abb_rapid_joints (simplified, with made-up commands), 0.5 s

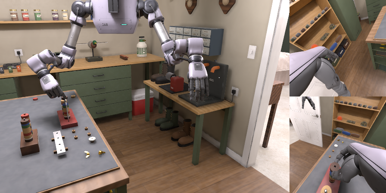R joints 4 20 107 55 -85 -11, 445 -240 171, -25 35 -90, 86 51 -4, 14, tips 15 27 125, 22 67 126, 5 44 67, -12 42 59, -27 39 54. L joints 24 25 91 25 -78 0, 592 425 254, 0 0 -100, -100 0 0, 96, tips 15 12 123, 26 -105 124, 5 -106 125, -16 -106 122, -40 -102 103. Torso joints 754. Base. Camera 1496 253 584, -93 -4 -36, -5 100 0
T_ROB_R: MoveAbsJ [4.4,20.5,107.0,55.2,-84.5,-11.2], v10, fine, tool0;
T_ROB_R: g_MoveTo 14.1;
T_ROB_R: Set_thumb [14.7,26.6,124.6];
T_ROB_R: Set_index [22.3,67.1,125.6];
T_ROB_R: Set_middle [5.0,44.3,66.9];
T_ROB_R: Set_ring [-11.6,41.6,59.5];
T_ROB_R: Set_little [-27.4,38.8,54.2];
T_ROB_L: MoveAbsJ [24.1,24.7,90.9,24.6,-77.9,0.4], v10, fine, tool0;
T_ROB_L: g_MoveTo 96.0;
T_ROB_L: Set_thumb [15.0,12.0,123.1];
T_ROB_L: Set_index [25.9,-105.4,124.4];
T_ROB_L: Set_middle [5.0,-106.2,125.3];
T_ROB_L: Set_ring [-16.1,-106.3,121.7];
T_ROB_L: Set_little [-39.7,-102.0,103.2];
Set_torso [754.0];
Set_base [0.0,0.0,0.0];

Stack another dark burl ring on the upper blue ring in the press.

T_ROB_R: MoveAbsJ [4.1,18.9,102.8,54.1,-82.2,-15.1], v60, fine, tool0;
T_ROB_R: g_MoveTo 14.5;
T_ROB_R: Set_thumb [14.9,25.7,124.6];
T_ROB_R: Set_index [22.3,68.3,125.7];
T_ROB_R: Set_middle [5.0,44.4,66.9];
T_ROB_R: Set_ring [-11.4,41.4,59.7];
T_ROB_R: Set_little [-27.1,38.6,54.3];
Set_base [0.1,0.2,0.0];
